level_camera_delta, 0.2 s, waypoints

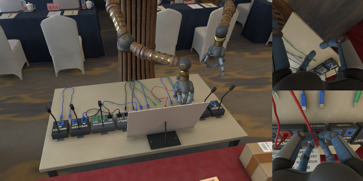R 312 893 1050, 7 99 -15, 82 -15 -56, 9, tips 0 -14 177, 15 0 178, 1 14 177, -13 -1 176. L 585 800 1378, 0 100 0, 98 0 19, 25, tips 0 22 163, 146 0 158, 0 -22 162, -145 0 157. Base. Camera 965, 0 60 80, 100 0 0

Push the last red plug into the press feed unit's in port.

R500503500499499499505t500497499i504500499m500503500r498500500 L500500500500500500499t500500499i500500500m500500500r500500500 B500500500
